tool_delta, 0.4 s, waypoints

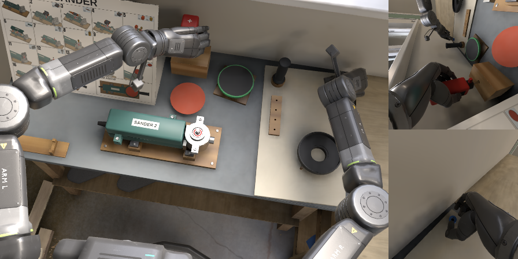R 423 1113 595, -13 87 48, 97 0 25, 20, tips 17 23 107, 17 71 108, 6 44 74, -10 40 66, -21 39 59. L -8 983 633, 16 67 73, -97 -2 23, 35, tips 16 -22 124, 22 -72 126, 4 -72 126, -11 -72 121, -27 -87 110. Base. Camera 1143, 0 93 36, 100 0 0

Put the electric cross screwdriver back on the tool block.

R493499513t500499500i500500500m500500499r500500500l500500500 L501500500500500500487t501500500i500501500m500501500r500501500l499499499 B500500500
